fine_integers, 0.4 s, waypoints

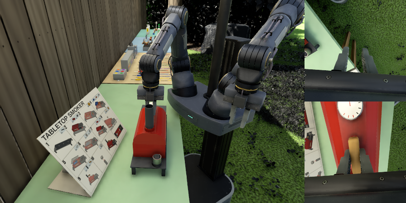R 431 76 221, 0 0 -100, -82 57 0, 17. L 271 390 297, 0 0 -100, -34 94 0, 26. Base. Camera 791 708 675, -44 -76 -48, -86 51 -1
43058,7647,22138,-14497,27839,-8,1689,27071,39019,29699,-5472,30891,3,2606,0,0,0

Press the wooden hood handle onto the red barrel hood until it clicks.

43044,7563,21768,-14569,27886,-25,842,27237,39070,29717,-5473,30907,22,2606,12,15,4
